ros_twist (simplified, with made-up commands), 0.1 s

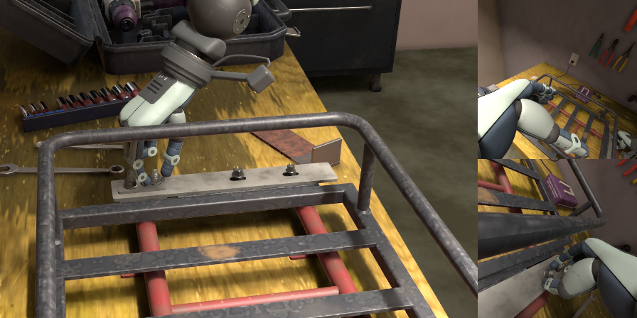R 671 -195 989, 0 0 -100, 100 3 0, 9, tips 11 24 104, 15 54 105, 6 38 58, -8 36 51. L 516 159 1351, 33 -78 -53, -86 -48 17, 81, tips 13 10 103, 18 -89 104, 3 -89 105, -11 -90 102. Camera 1046 505 1470, -50 -71 -50, -83 56 2

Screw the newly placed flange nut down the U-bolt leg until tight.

right_twist: {linear: {x: 0.000, y: 0.000, z: 0.000}, angular: {x: 0.00, y: 0.00, z: 0.00}}
right_gripper: {position: 0.002}
right_thumb: {thumb_x: -0.015, thumb_y: 0.015, thumb_z: 0.002}
right_index: {index_x: 0.018, index_y: -0.016, index_z: 0.002}
right_middle: {middle_x: 0.000, middle_y: 0.000, middle_z: 0.000}
right_ring: {ring_x: 0.000, ring_y: 0.000, ring_z: 0.000}
left_twist: {linear: {x: 0.000, y: 0.000, z: 0.000}, angular: {x: 0.00, y: 0.00, z: 0.00}}
left_gripper: {position: 0.081}
left_thumb: {thumb_x: 0.000, thumb_y: 0.000, thumb_z: 0.000}
left_index: {index_x: 0.000, index_y: 0.000, index_z: 0.000}
left_middle: {middle_x: 0.000, middle_y: 0.000, middle_z: 0.000}
left_ring: {ring_x: 0.000, ring_y: 0.000, ring_z: 0.000}
